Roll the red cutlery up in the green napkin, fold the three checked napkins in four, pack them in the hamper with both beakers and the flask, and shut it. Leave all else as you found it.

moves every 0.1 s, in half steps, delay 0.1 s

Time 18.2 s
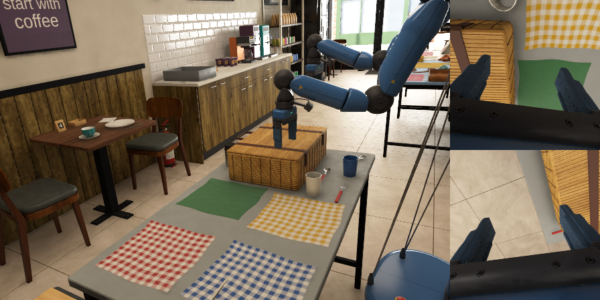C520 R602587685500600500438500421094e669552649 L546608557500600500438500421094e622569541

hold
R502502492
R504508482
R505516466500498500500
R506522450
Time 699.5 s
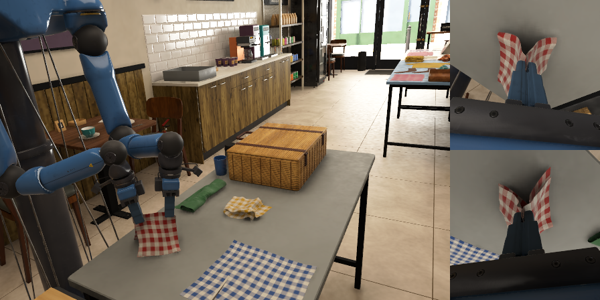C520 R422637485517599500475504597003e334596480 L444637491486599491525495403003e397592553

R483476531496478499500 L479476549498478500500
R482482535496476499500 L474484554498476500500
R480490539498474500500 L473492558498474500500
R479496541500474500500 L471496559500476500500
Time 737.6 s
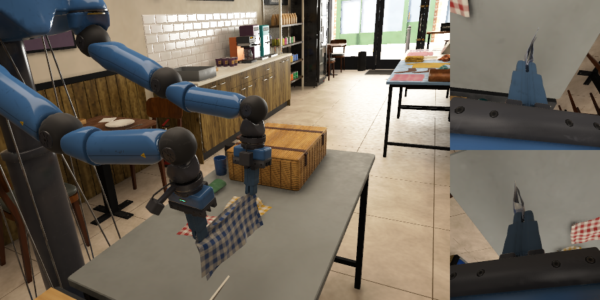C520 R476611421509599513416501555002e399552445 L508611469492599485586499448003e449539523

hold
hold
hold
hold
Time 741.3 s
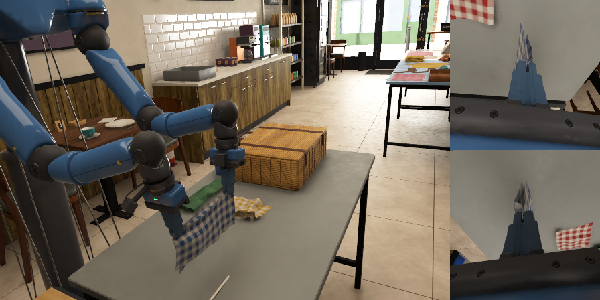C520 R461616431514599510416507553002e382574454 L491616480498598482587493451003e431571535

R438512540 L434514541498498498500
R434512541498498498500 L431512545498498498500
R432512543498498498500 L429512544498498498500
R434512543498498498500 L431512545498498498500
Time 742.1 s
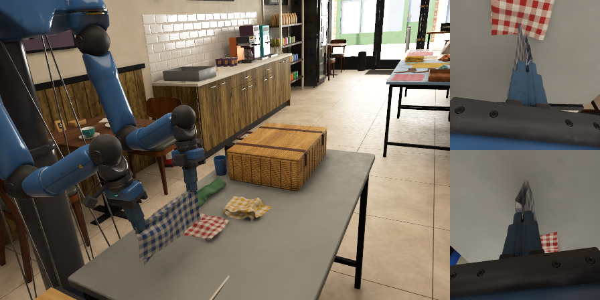C520 R432622450519598507415513551002e352592469 L462622499503598479587487453003e402592555

R436510540500498500500 L434510541500498500500
R437510538502498502500 L436510540
R437508538 L437510538502500502500
R439508538501498504500 L437508538503500505500
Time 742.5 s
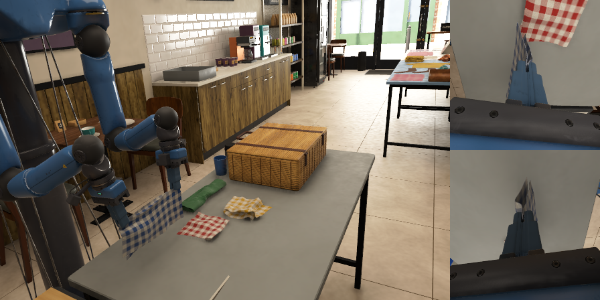C520 R418624459519598507414513550002e338595474 L447624509504598479588487454003e387596566

R439508536503498505500 L437508538
R439508536 L439508538501498504500
R439508538502500502500 L437508538503498505500
R439508538501498504500 L437508538
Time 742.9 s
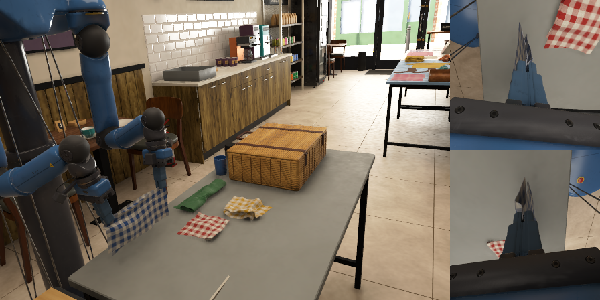C520 R405626467516598509414510549002e324596478 L433626517501598480589490455003e376596575

R439508536503498505500 L437508538502500502500
R439508536 L439508536501500504500
R441508537503500505500 L439510536503500505500
R446512532 L444514533503500505500
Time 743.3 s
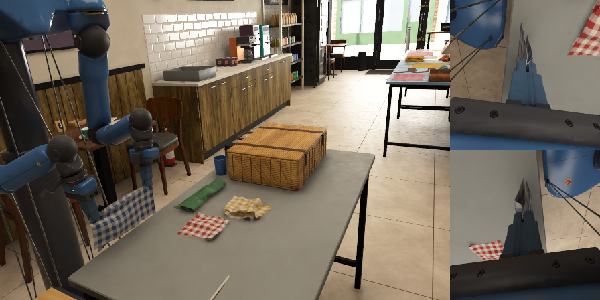C520 R391628475514599510413507549002e309594480 L419628525499598482589493454003e364594586

R453518527503498505500 L453518527503500507500
R463522521505500507500 L463522521503500507500
R472526517505500507500 L470526516503500507500
R479534512503500505500 L479532510503500505500
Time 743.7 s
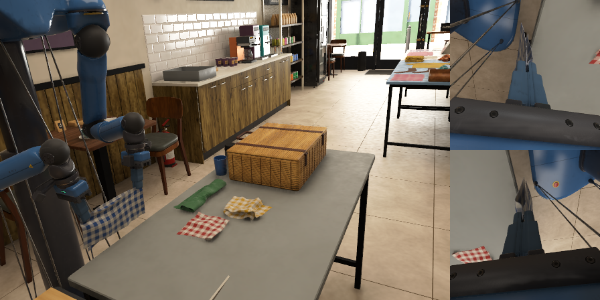C520 R381632481509599513413502549002e299591480 L409632531494599484589498454003e356590594

R487538505503500505500 L489538506503500505500
R495540503 L495542503503500505500
R500542500501500504500 L500542500
R502542498501500504500 L502542498502500502500
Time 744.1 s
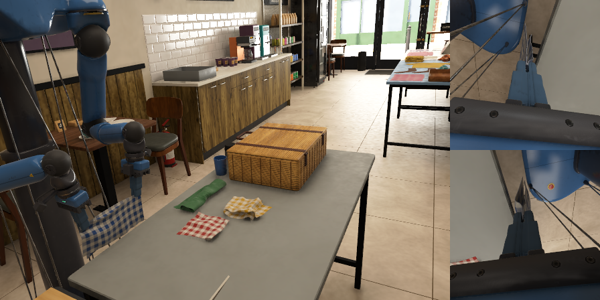C520 R379641482506599515413498549002e296590480 L407641532491599486589502454003e355589596

R502540498502500502500 L502540498501500504500
R500534500502500502500 L500534500
R500524500 L500524500502498500500
R500512500 L500512500
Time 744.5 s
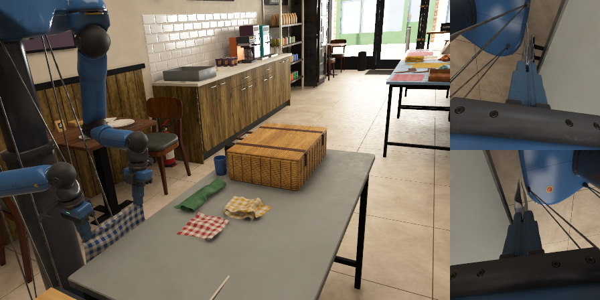C520 R379649482503599516413495549002e297591480 L407649532488598487589504454003e356590594

L500504500500500500500
hold
hold
hold
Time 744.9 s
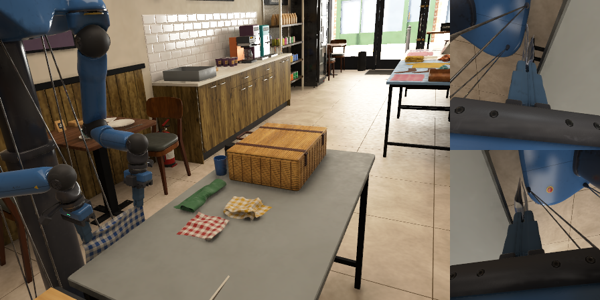C520 R379650482504599516413495549002e298591480 L407650532489599487589504455003e356590594

R500500500
hold
hold
R509504494503500505500 L509504496501500504500
R521508490505500507500 L519508490505500507500
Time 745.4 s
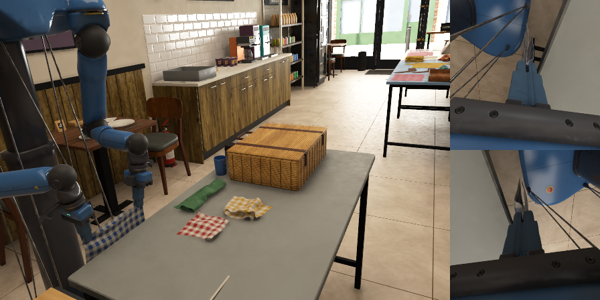C520 R379650482503599516413495549002e298591480 L407651532488599487589505455003e356590594

R528512485504498509500 L526512485506500509500
R528514483504498509500 L530514484506500509500
R530512482504498509500 L530512484504498509500
R533508480505498507500 L526508483505498507500
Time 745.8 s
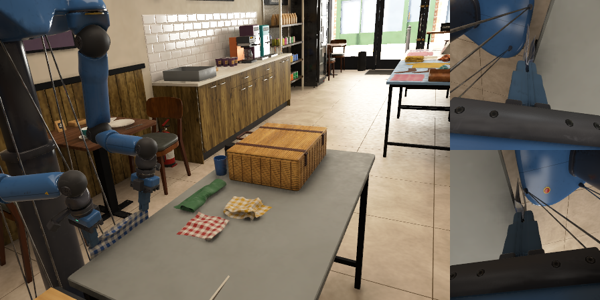C520 R385653479496598520413487548002e307594481 L413653529481598491588513455003e362593587

R533506478503496507500 L524506483503496507500
R534506474503494507500 L525504481503494507500
R536504473503494507500 L525504481503492505500
R540502474503492505500 L526504481503492505500
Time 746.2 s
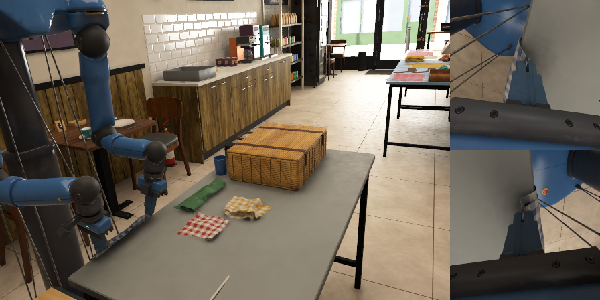C520 R393655473490597522412481544002e319596479 L419655524476597493589519459003e370595580

R540502474501490504500 L525504481503492505500
R538504473501490504500 L521502480503490505500
R538504473501490506500 L518502481501488504500
R539502471501488504500 L516504481501488506500
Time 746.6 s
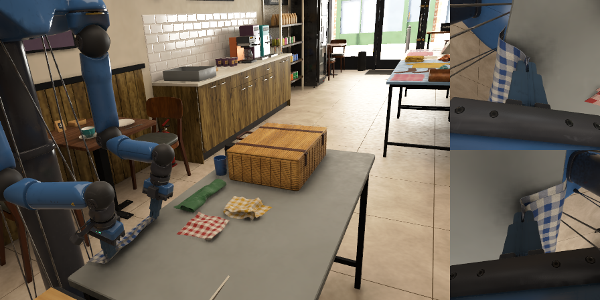C520 R402655467485596523410477537002e332596476 L424656520473596493591523466003e376596574

R541502470501486504500 L514504481501486506500
R541504470501484504500 L512504482501484504500
R541504472501484504500 L510504480501484504500
R541504472501484504500 L506504481501484504500
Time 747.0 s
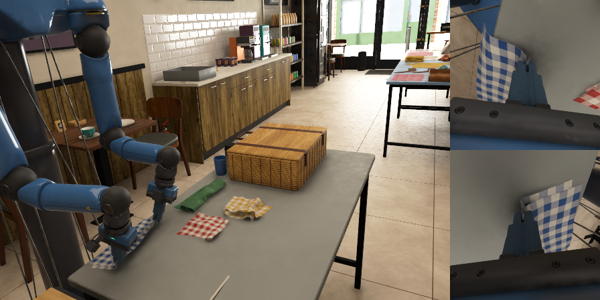C520 R411656461479595522408473527002e345594472 L427657516470595491593527476003e381596571

R538504473501484504500 L506502481501484504500
R538504473500484502500 L506504481501484504500
R538502475500484502500 L508504479500484502500
R536502477500484502500 L508504481500486502500
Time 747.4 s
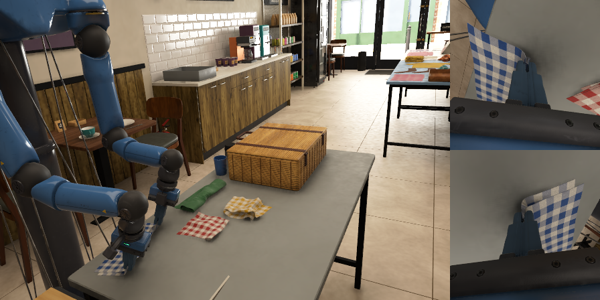C520 R419657455473594520406470515002e358590467 L428658511469594488595530488003e384596568

R533504478500486502500 L508502481502486502500
R533504478500488500500 L506502481502486502500
R533502478500488500500 L506504481500488502500
R531502480500488502500 L506504481500488500500
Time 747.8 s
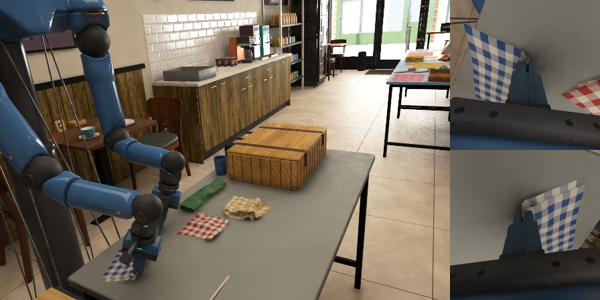C520 R427658450470594517405469505002e369585464 L430658507468594485595532498003e386596566

R530504482500488502500 L508504481500488500500
R530504482500488500500 L508502483500490500500
R528502481500490500500 L508502483500490502500
R528502481498490500500 L508504481500488502500
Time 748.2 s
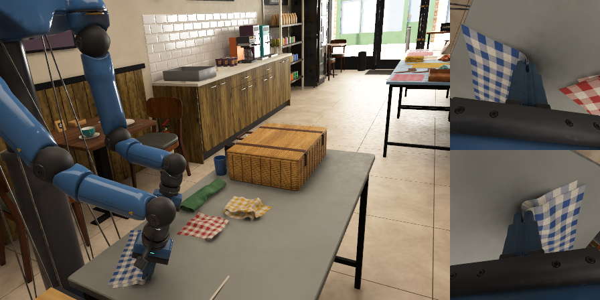C520 R434659446467593515405468497002e380577460 L432659503469594483595532506003e388595564

R528504483498490500500 L506504483500490500500
R523502487500492500500 L503502486500492500500
R512500492500494500500 L504500491
L503500497500498500500
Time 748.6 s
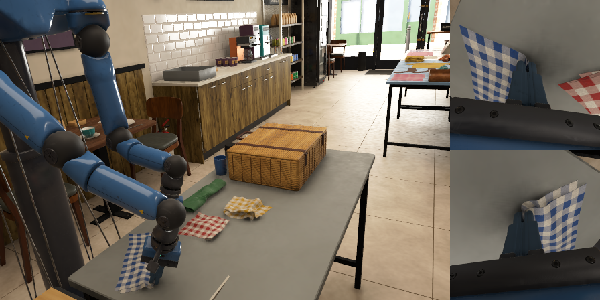C520 R439660442466593512406467491002e392566457 L433660499470593480594533513003e390595563

hold
hold
R500498500
hold
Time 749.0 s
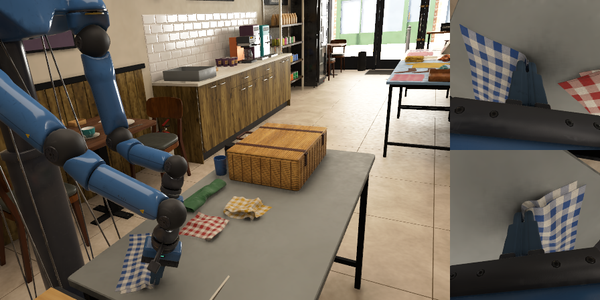C520 R439660442466593512406467490002e393565456 L433660499470593480594533513003e390595562

hold
L500502502
hold
hold
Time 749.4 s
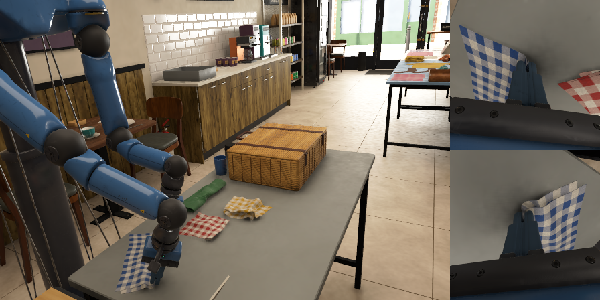C520 R439660442466593512406467490002e393565456 L433660499470593480594533513003e390595563

hold
R496498499500500500510 L496498501500500500510
R492496500500500500517 L492494500500500500517
R490494500 L490494498
R492494498500500498500 L492494498
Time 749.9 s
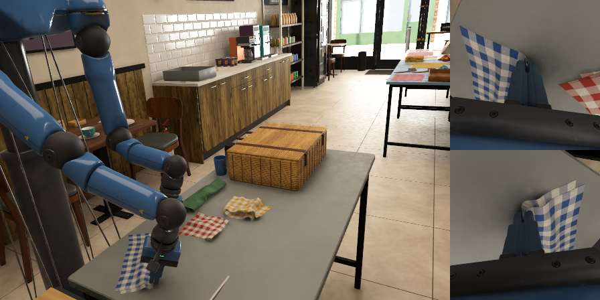C520 R439659442466593512406467490002e390568457 L432660499470593480594533513011e390595563

R506498499501500494500 L504496499501502494500
R522500501500500490500 L521500498502502488500
R532500503499500485500 L533500499503504486500
R536498504500500482505 L537498500501506484505
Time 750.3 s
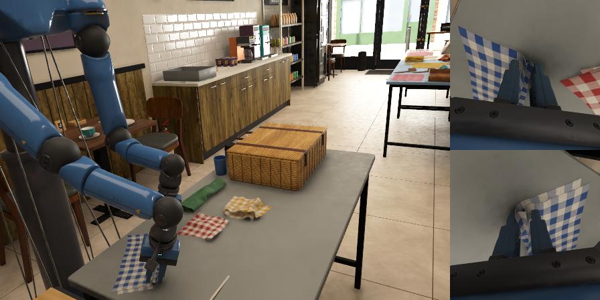C520 R441659442472595512404473490019e388571458 L434659499475595482595527512020e390595563

R534484503501502476500 L537486500503506478500
R526468503501506474506 L535472497503506474511
R504460509501514476500 L529462496501512476500
R485460513500522480505 L522458492500522480504
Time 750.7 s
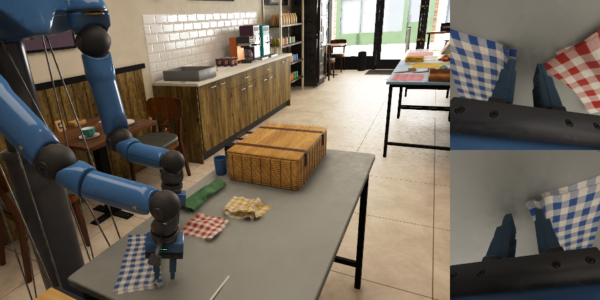C520 R447655443487598513401488492030e381576460 L442656499488598484599513508031e390595562

R468468518501530488500 L515466487499528487500
R459478518501534496504 L512474484499532494505
R455482517502534500500 L510480484498534498500
R455482517502534500504 L508482481498534498504
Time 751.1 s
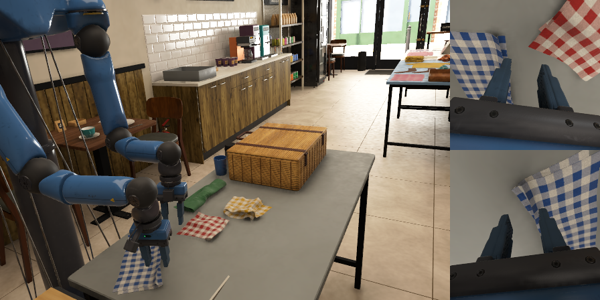C520 R440647447501599514401499516039e363588465 L446648496495599485599502485040e392595560

R455482517500534498500 L506482481498534498500
R455482517500534498504 L502482482498534498504
R459484518502534498500 L502484482498532500500
R463488519502534498504 L500486482500532500503
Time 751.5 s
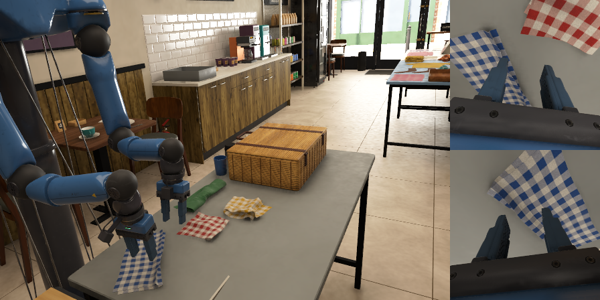C520 R432644450505599514408500539047e353592468 L447645492493599485593501462048e394594557

R469492520500534500500 L500490482500534498500
R473496521500532500503 L498492479498534498504
R475498521500532500500 L496494479498534500500
R477498522500534500503 L494496478500534500500
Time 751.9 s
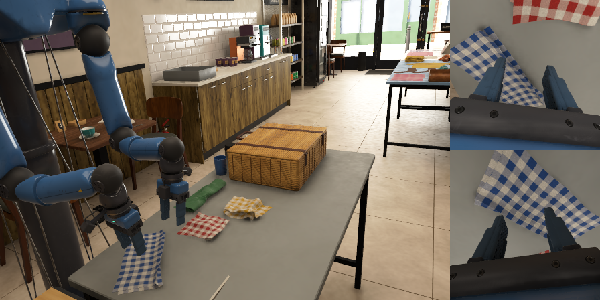C520 R424642454510599512421500561054e343595472 L447642488490599487580500440055e397592553

R479500520500534500500 L490500478500534500500
R481502521500532500500 L490500478500534500505
R483504523502532500500 L488502477500534500500
R483504523502534500505 L488502477500534500503
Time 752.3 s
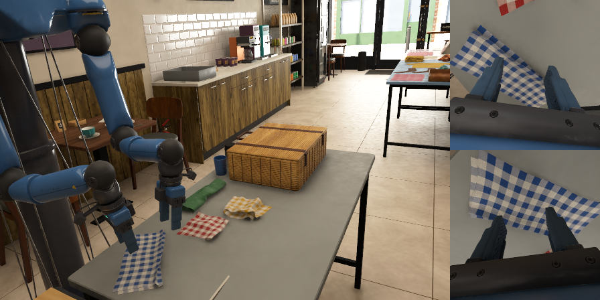C520 R420642459513599509439501579057e336596475 L445642483487599490561500421060e400591549

R483504521500534500500 L488504477500534500500
R483504521500534500503 L488504477498534498503
R485504523500534500500 L488502477498532498500
R485504521500532500500 L488502479500532500500
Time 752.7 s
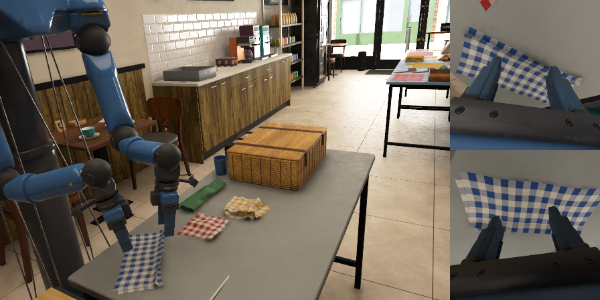C520 R416643464515599506462500593065e330596477 L443643478486599493538499408066e402589544

R486504517500528500500 L490502479500528500500
R488504516500522500500 L493502484500524500500
R492502510500516500500 L494502489500518500500
R494500507500512500503 L496502491500510500503
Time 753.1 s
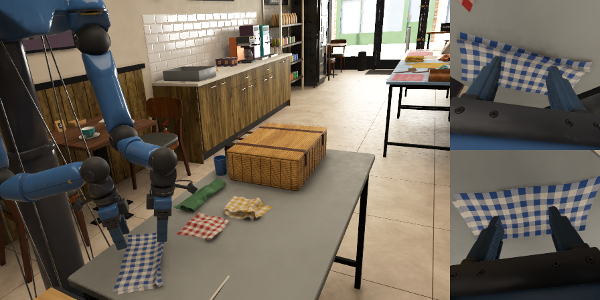C520 R413644468516599502483500599065e325596478 L440644473485599497517499401066e403587540

R497500505 L499500496500504500500
L500500500
hold
hold
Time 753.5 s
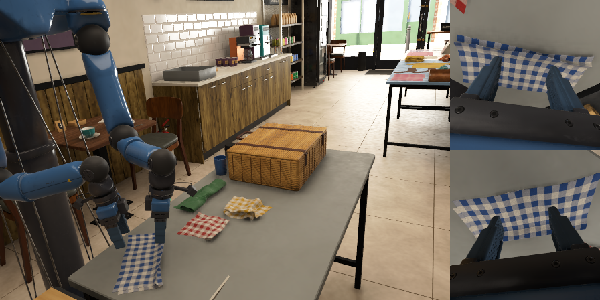C520 R412644469516599501488501599065e324596478 L440644472484599497512499401069e403587539

hold
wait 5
L496506499500500498490
L491514496500500498471
L485524495499500496500
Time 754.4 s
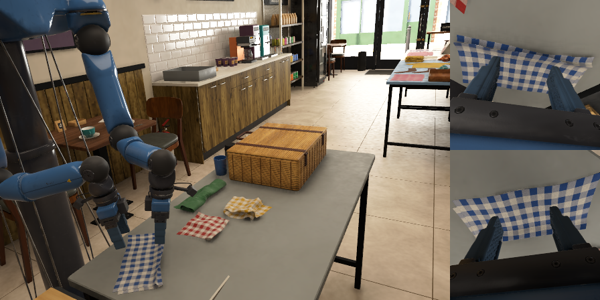C520 R412644469516599501488500599068e324596478 L440644472485599497512499401069e403587539

L481530494499500494460
L477534491501500494460
L479534492501500494460
R498500500 L483536494501500494470
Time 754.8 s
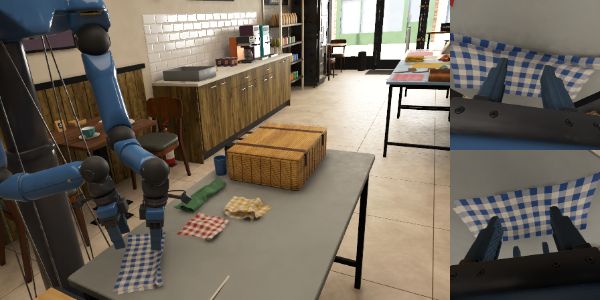C520 R412644469516599501488500599068e324596478 L436651471488599498512499401042e400588539

L491536496499500494500
L500530498499500494500
L510522502501500496500
L516512501501500496500
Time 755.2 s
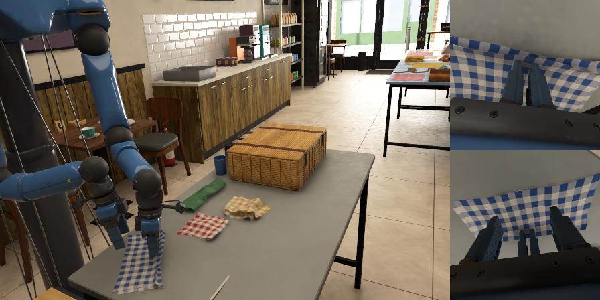C520 R412644469516599501488500599068e324596478 L434659470494600498512499401012e399588539

L520506502501500496500
L518504502501500496500
L514504503499500496500
hold
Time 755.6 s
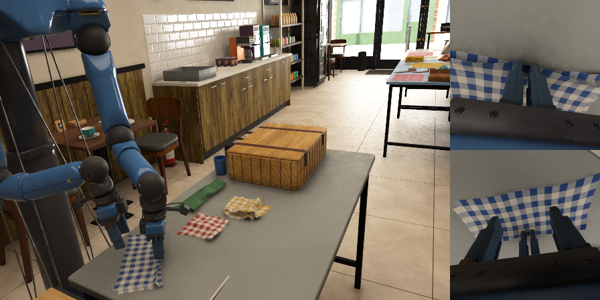C520 R412644469516599501488500599068e324596478 L437661470496600499512499401012e400587538

L502500500500500498500
hold
hold
hold
